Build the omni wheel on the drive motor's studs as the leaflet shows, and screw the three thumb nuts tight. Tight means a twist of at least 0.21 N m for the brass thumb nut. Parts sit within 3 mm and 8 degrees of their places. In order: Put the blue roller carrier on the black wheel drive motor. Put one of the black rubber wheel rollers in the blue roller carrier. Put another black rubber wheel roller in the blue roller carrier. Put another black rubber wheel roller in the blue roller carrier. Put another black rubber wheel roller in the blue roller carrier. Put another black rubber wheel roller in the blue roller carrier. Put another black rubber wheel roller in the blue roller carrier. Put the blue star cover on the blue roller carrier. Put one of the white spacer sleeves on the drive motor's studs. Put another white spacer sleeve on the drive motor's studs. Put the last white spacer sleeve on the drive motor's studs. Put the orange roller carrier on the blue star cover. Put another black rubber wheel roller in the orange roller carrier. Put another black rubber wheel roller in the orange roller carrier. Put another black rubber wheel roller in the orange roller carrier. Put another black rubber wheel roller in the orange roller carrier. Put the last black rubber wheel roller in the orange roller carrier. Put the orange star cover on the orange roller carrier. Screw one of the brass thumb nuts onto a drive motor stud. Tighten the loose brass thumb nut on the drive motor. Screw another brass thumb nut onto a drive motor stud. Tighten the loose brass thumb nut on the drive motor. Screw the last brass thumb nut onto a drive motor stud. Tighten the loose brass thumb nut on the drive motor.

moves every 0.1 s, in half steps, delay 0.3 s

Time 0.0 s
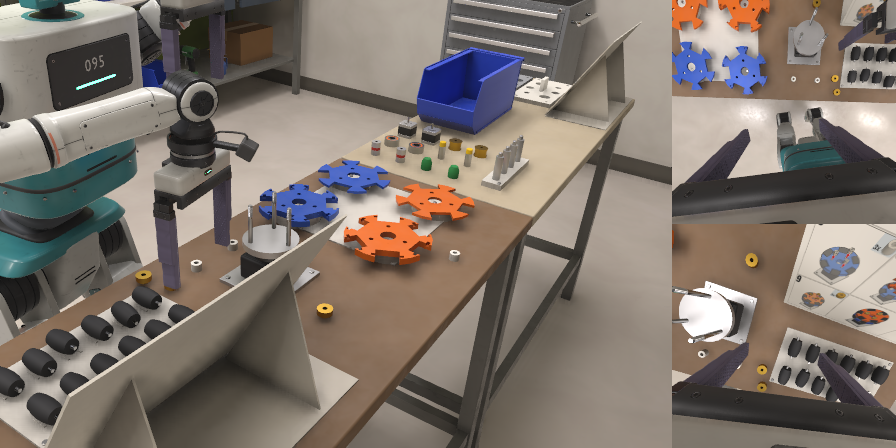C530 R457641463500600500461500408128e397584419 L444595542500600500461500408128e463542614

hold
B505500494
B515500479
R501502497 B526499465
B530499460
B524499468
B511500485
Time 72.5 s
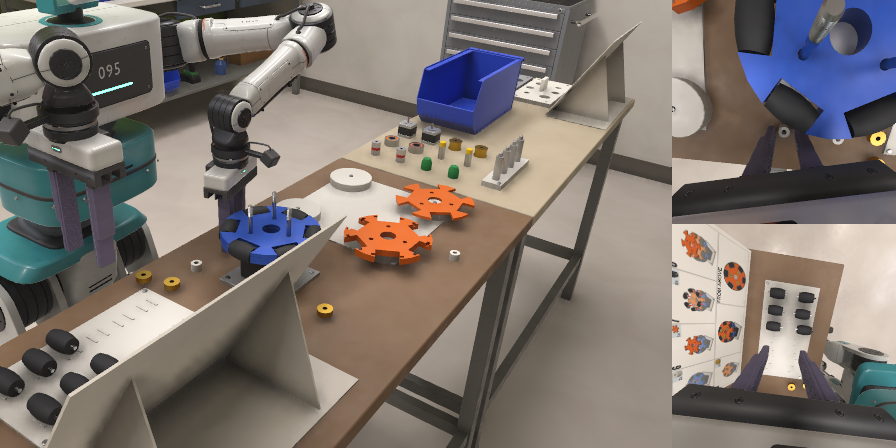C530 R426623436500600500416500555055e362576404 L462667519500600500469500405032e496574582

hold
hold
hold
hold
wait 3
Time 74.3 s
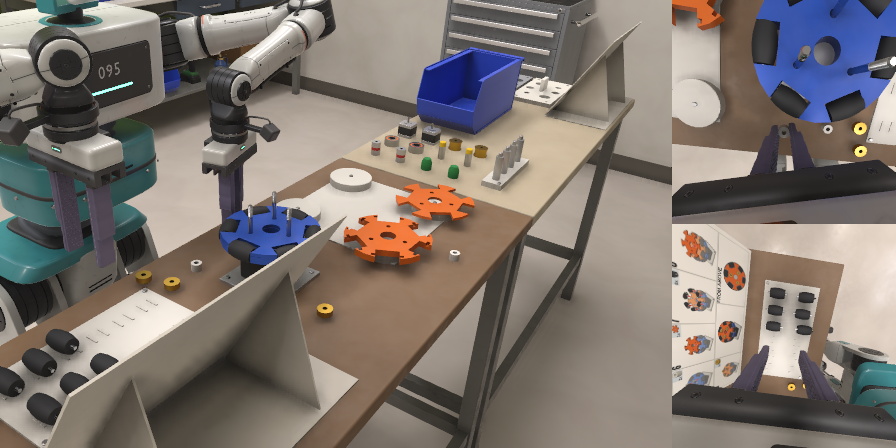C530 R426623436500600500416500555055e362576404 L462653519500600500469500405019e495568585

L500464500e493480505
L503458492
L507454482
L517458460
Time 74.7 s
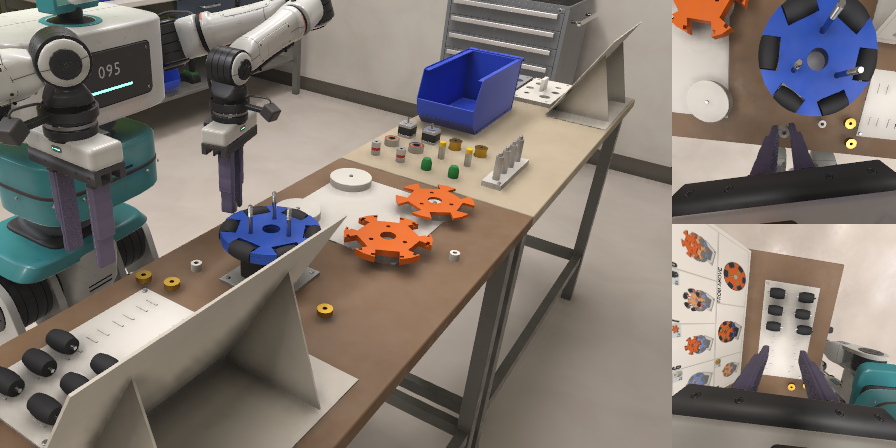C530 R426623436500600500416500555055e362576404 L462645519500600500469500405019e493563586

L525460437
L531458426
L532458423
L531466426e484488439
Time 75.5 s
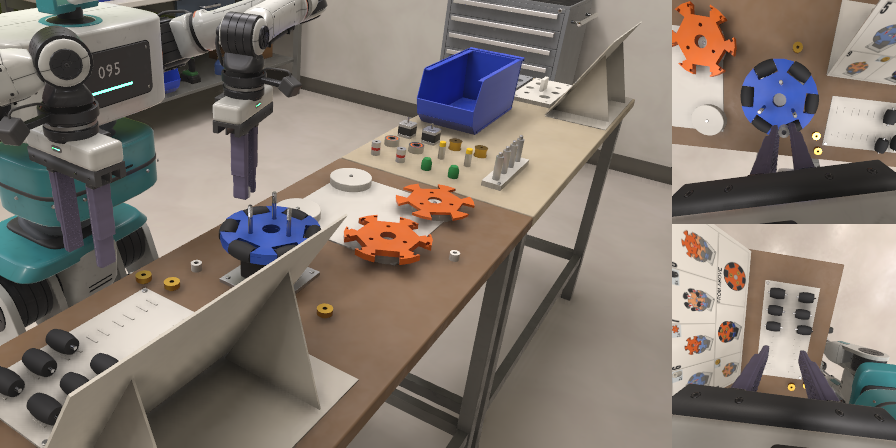C530 R426623436500600500416500555055e362576404 L472626496500600501469501405019e489557570

L501502497
hold
hold
L500506500
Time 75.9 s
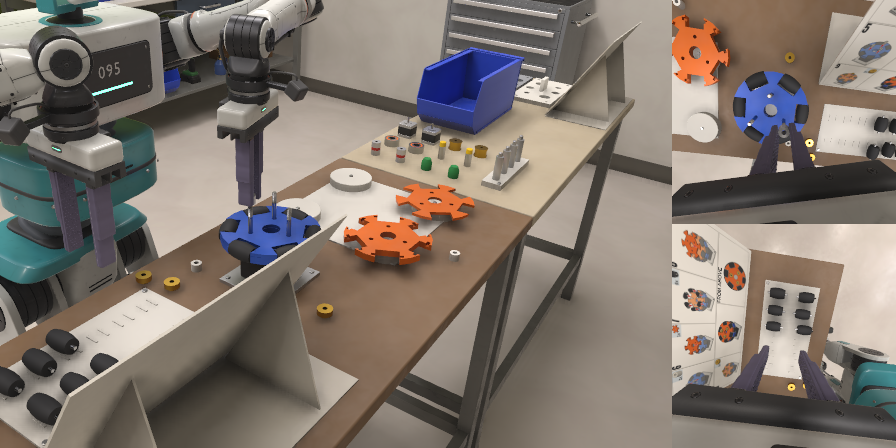C530 R426623436500600500416500555055e362576404 L474626490500600500469500405019e488557564

L500512500
L500522500
L500528500
L500528500
L500522500
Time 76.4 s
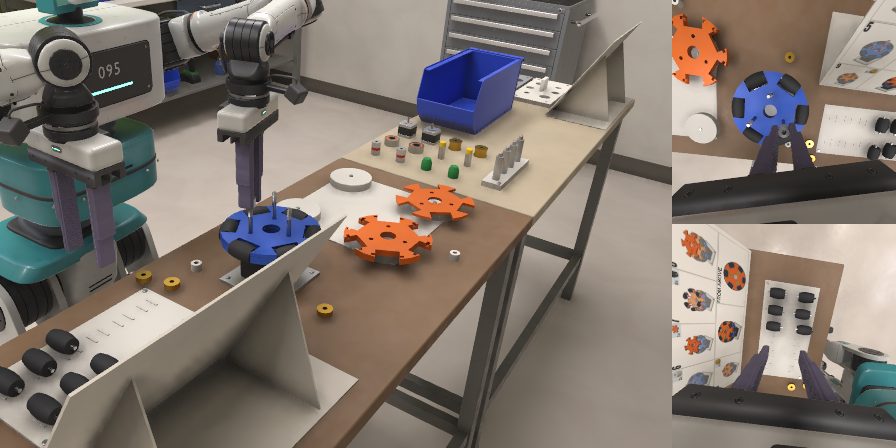C530 R426623436500600500416500555055e362576404 L474628490500600500469500405019e488558564

L500512500
hold
hold
hold
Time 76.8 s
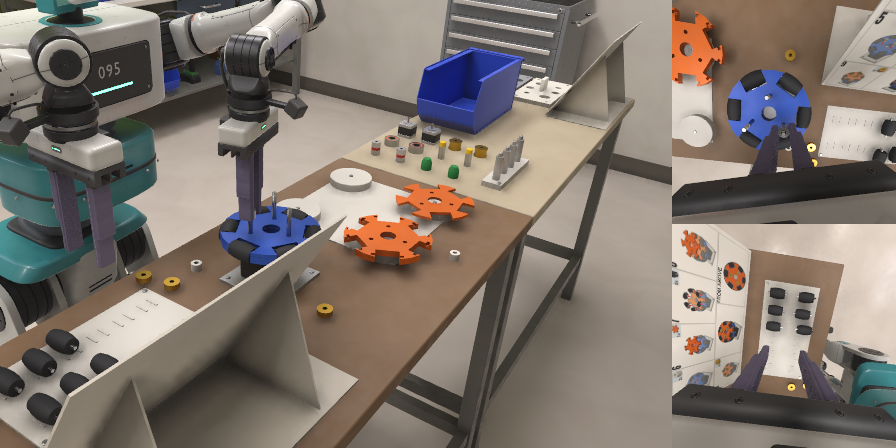C530 R426623436500600500416500555055e362576404 L474634490500600500469500405019e489561564

L500514500
L500528500
L500532500
L500528500
L500516500
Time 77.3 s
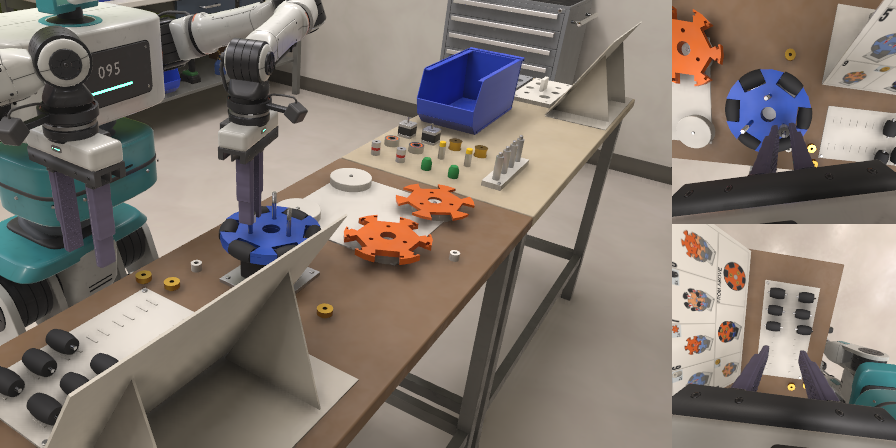C530 R426623436500600500416500555055e362576404 L474636490500600500469500405019e489561564

hold
hold
L500500500500500500513
hold
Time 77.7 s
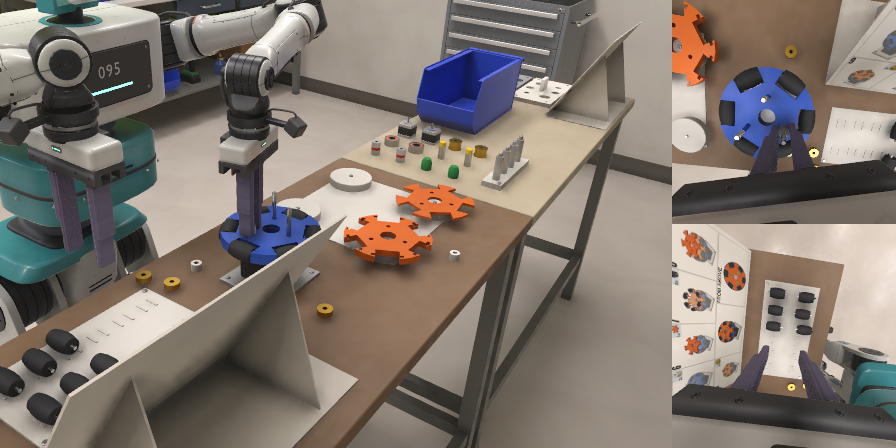C530 R426623436500600500416500555055e362576404 L474641490500600500469500405019e490564563

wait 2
L500498500
L498490501
L493482503
L466486513
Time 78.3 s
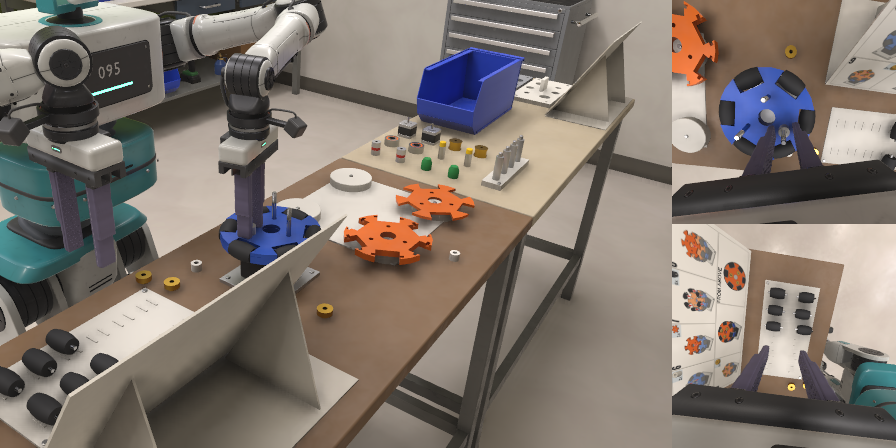C530 R426623436500600500416500555055e362576404 L474641490500600500469500405032e490564563

L437496521
L416500528e491478500
L407502532e489476494
L421518528e493490490
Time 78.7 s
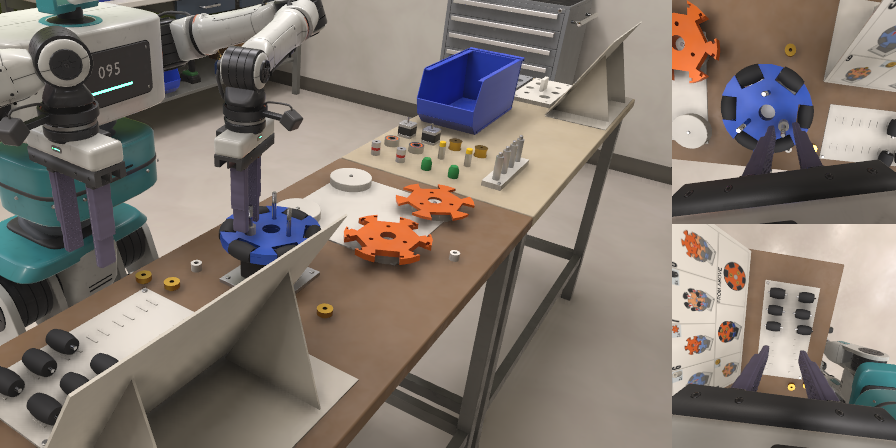C530 R426623436500600500416500555055e362576404 L471638492500600500469500405032e490563564

L442538521
L468568512
L489590505
L498580501
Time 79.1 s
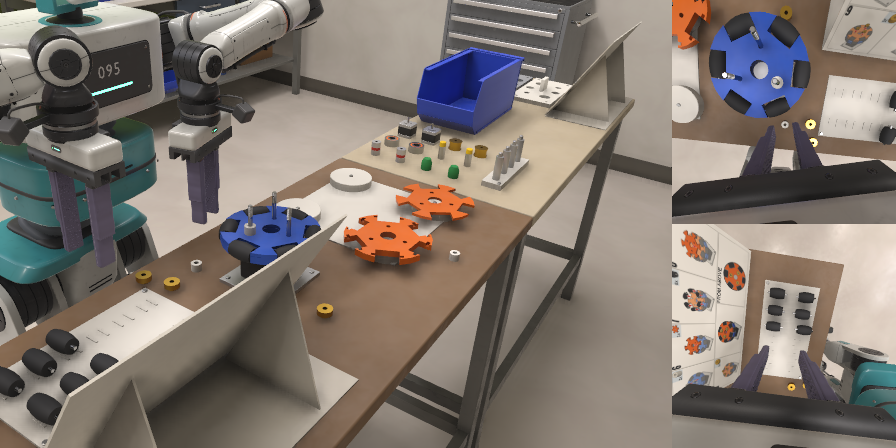C530 R426623436500600500416500555055e362576404 L452640498501600500469500405032e488559563

L500554500
L500526500
hold
hold
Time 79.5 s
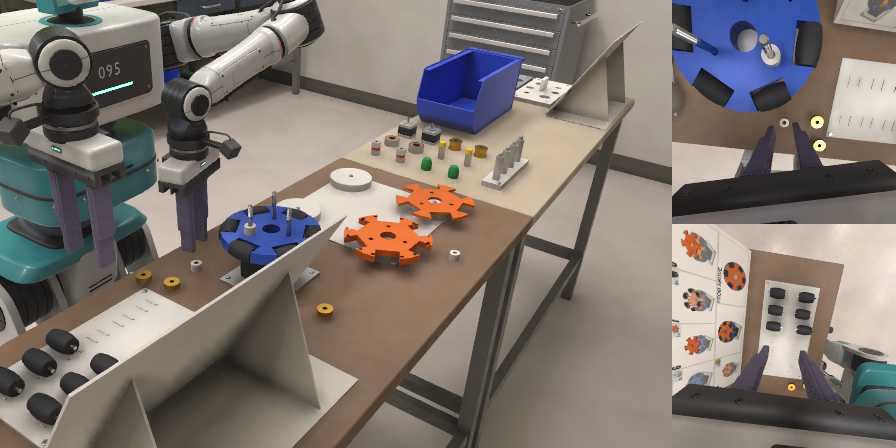C530 R426623436500600500416500555055e362576404 L448656499500600500469500405032e489566558

L502512499
L504526498
L502532499e501514493
L500530500e498510490
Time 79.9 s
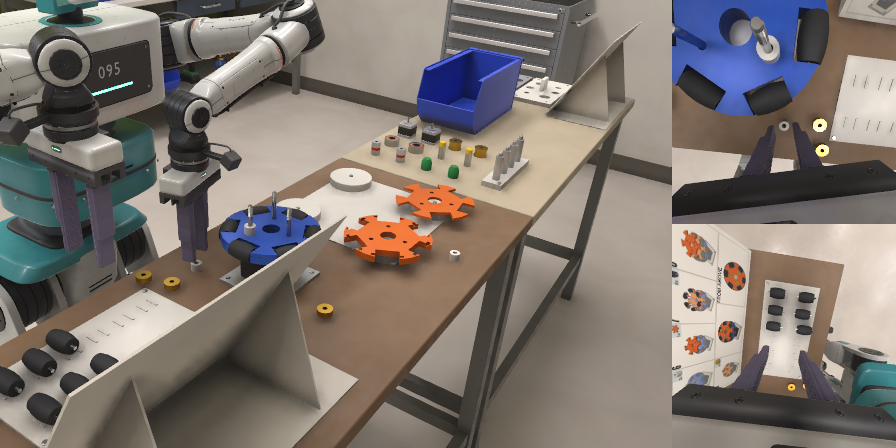C530 R426623436500600500416500555055e362576404 L448660499500600500469500405032e489568558

L500518500
hold
hold
L500498500500500500480
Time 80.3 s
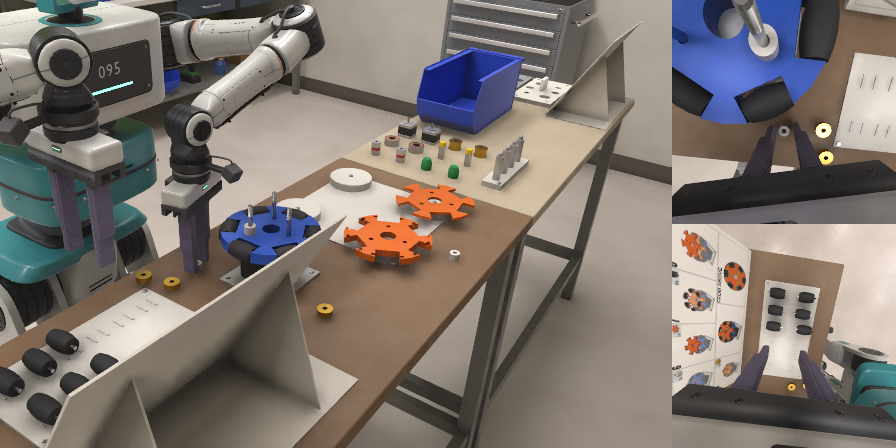C530 R426623436500600500416500555055e361576404 L449666499500600500469500405032e489571556

hold
hold
hold
hold
hold
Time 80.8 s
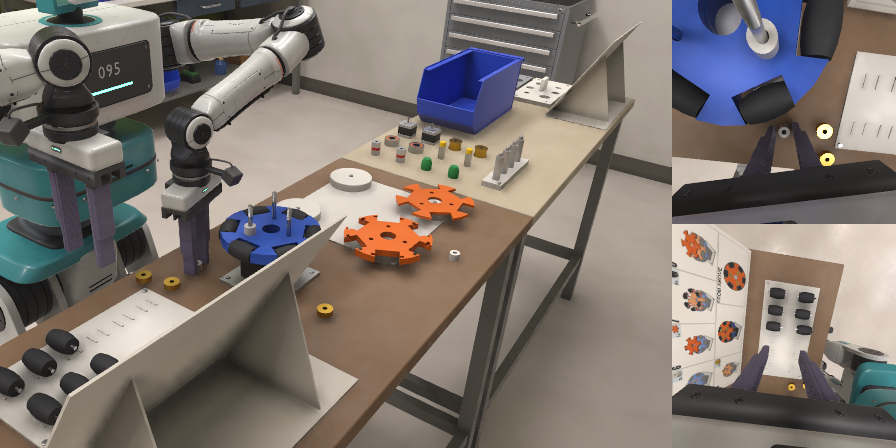C530 R426623436500600500416500555055e362576404 L449667499500600500469500405021e489571556

L500480500
L500454500
L500424500
L500404500
L500400500
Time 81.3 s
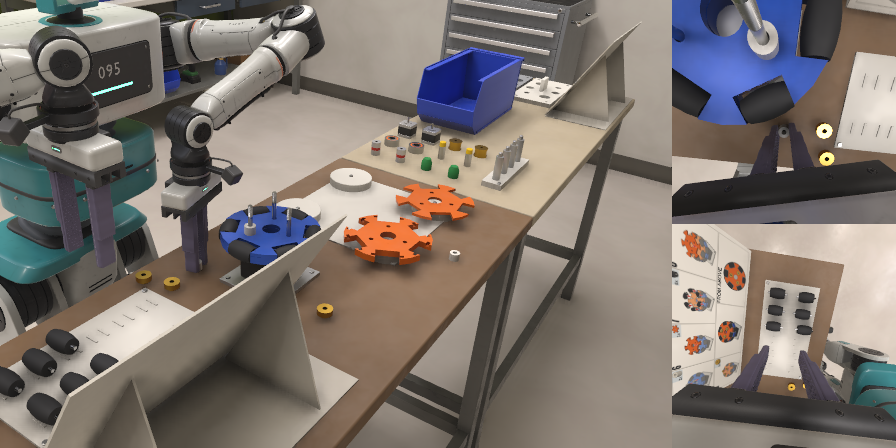C530 R426623436500600500416500555055e362576404 L449665499500600500469500405018e489570556

L508408499e489454520
L534430492
L562450486
L578452484
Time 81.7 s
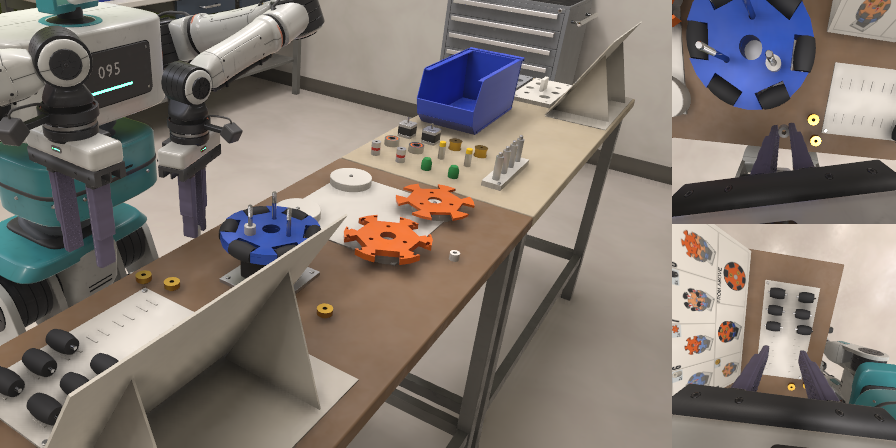C530 R426623436500600500416500555055e362576404 L449645499500600500469500405018e488561561

L585446480
L593452477
L599468477
L600484478e501506493
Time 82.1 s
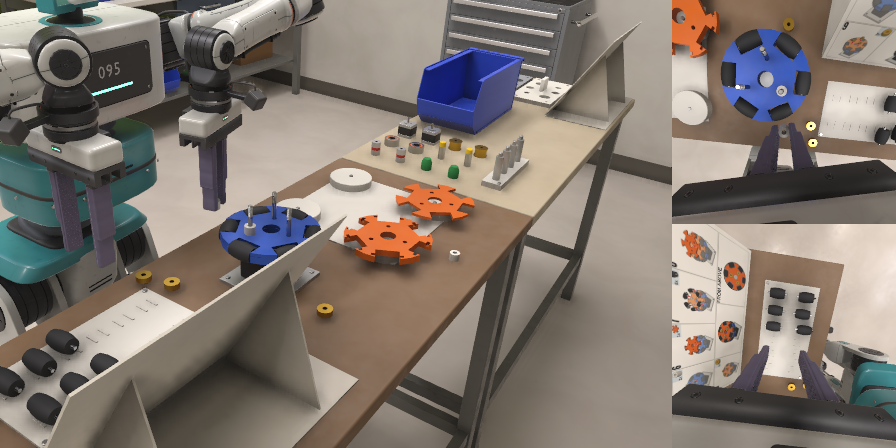C530 R426623436500600500416500555055e362576404 L460631497500600500469500405018e488557566

L592496480e501510487
L562510486e502512488
L531520491e501510493
L511514495
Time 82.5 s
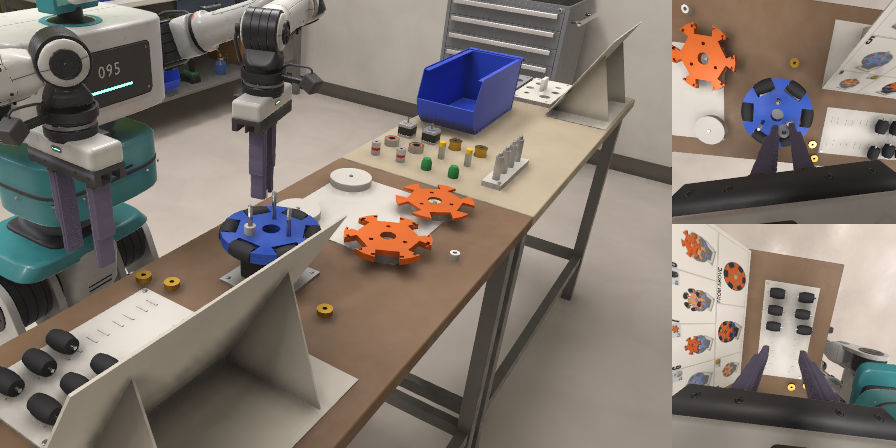C530 R426623436500600500416500555055e361576404 L482624492499600500469500405018e489558566

hold
hold
hold
L500502500
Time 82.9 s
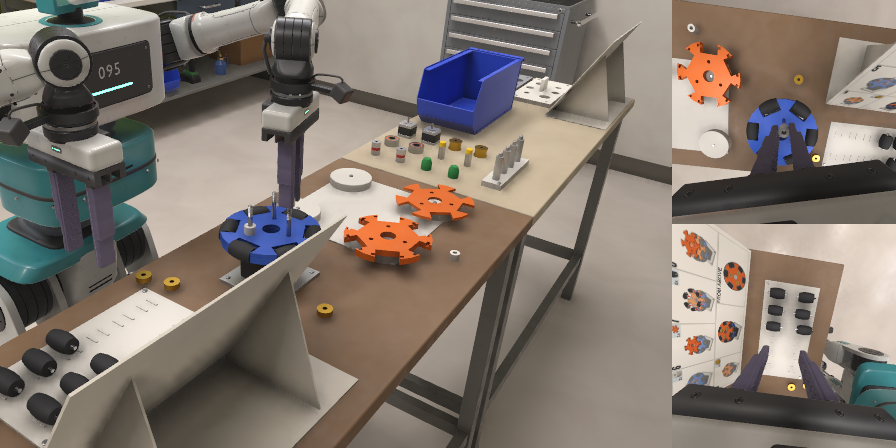C530 R426623436500600500416500555055e362576404 L491626490500600500469500405018e489560565

L503504501
L503506501
L500512500
L500522500
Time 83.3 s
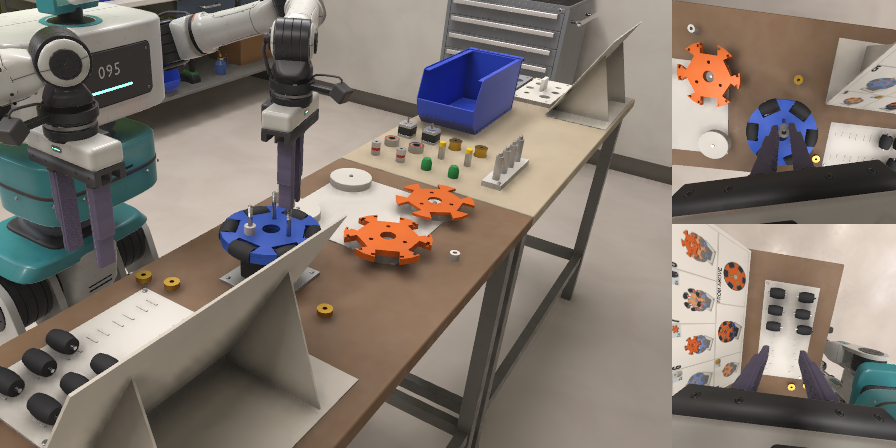C530 R426623436500600500416500555055e362576404 L491626490500600500469500405018e489560565

L500528500
L500526500
L500522500
L500512500
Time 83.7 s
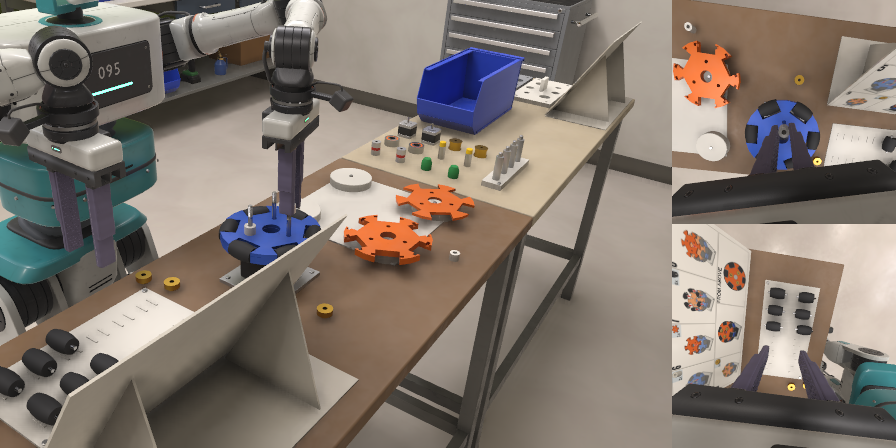C530 R426623436500600500416500555055e362576404 L491630490500600500469500405018e490562565

hold
hold
L500514500
L498528501
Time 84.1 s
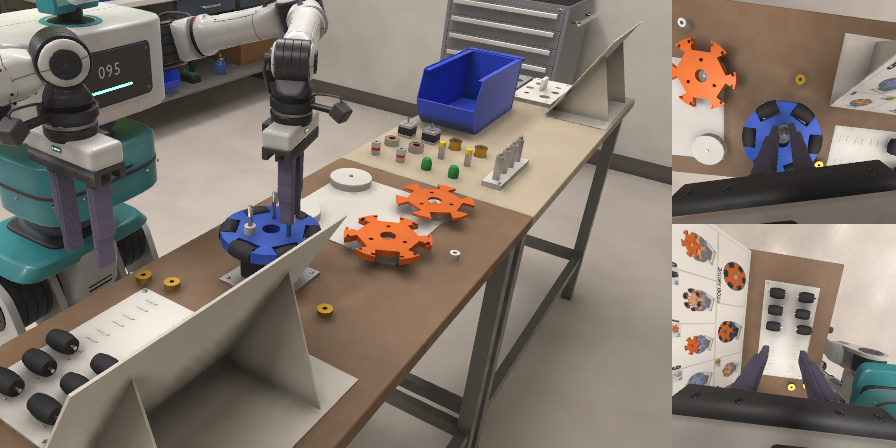C530 R426623436500600500416500555055e362576404 L491634490500600500469500405018e490564565

L498532501
L500528500
L500518500
hold
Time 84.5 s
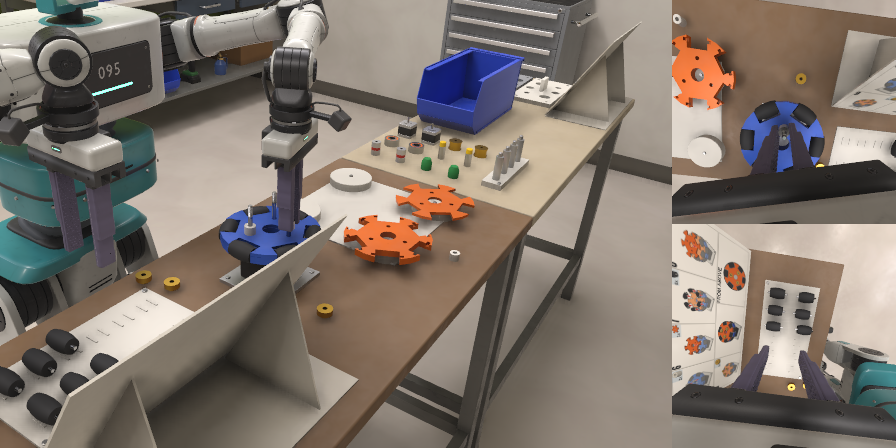C530 R426623436500600500416500555055e362576404 L491638490500600500469500405018e491565565

hold
L500500500500500500514
hold
hold
hold
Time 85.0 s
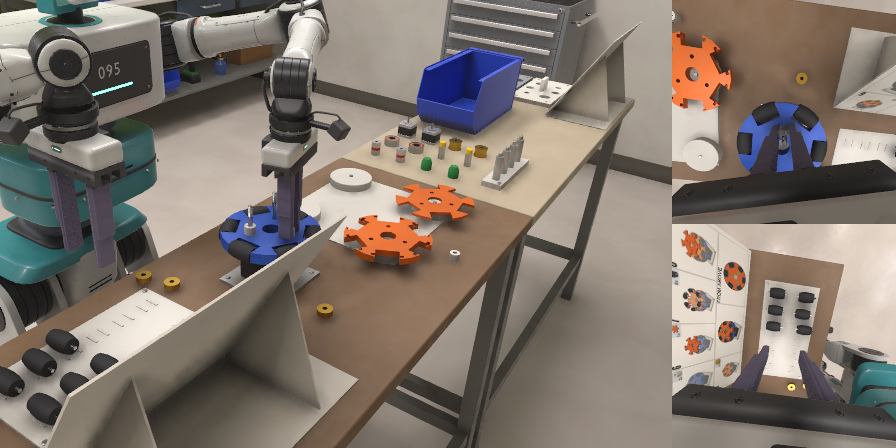C530 R426623436500600500416500555055e362576404 L491641490500600500469500405018e491567565

hold
hold
L500490500
L500472500
L500452500
